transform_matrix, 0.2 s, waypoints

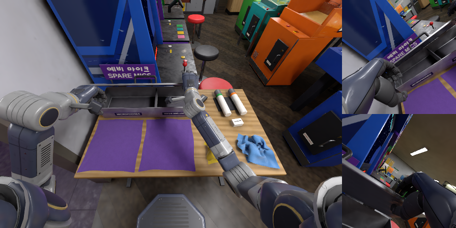R 676 -73 210, 75 1 -66, 66 0 75, 30, tips 15 24 124, 21 69 126, 4 69 126, -12 70 122, -27 72 109. L 437 265 283, 26 0 -97, -97 -1 -26, 35, tips 15 -22 124, 21 -72 125, 3 -72 125, -12 -72 122, -28 -74 109. Base. Head 0 52. Camera 108 1 658, 61 0 -79, 0 -100 0
right matrix: -0.008 0.660 0.751 0.676 1.000 0.003 0.008 -0.073 0.003 0.751 -0.660 0.210; gripper: 0.030; thumb: 0.015 0.024 0.124; index: 0.021 0.069 0.126; middle: 0.004 0.069 0.126; ring: -0.012 0.070 0.122; little: -0.027 0.072 0.109
left matrix: 0.008 -0.966 0.257 0.437 -1.000 -0.008 -0.002 0.265 0.004 -0.257 -0.966 0.283; gripper: 0.035; thumb: 0.015 -0.022 0.124; index: 0.021 -0.072 0.125; middle: 0.003 -0.072 0.125; ring: -0.012 -0.072 0.122; little: -0.028 -0.074 0.109
base: 0.000 0.000 0.000
head: 0.001 0.908

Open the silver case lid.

right matrix: -0.008 0.693 0.721 0.690 1.000 0.004 0.008 -0.072 0.003 0.721 -0.693 0.225; gripper: 0.027; thumb: 0.015 0.027 0.124
left middle: 0.004 -0.072 0.125
